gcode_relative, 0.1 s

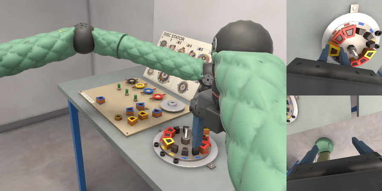R 586 -430 1124, 0 0 -100, 0 -100 0, 110. L 884 -141 921, 0 0 -100, -97 26 0, 31. Camera 245 -657 1437, 52 73 -44, 82 -57 2

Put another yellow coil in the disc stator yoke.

T1 G91 G1 X-0.1 Y-0.1 Z0.0
T2 G91 G1 X-0.9 Y0.3 Z-2.0 A0.0 B0.0 C0.0 S0.0
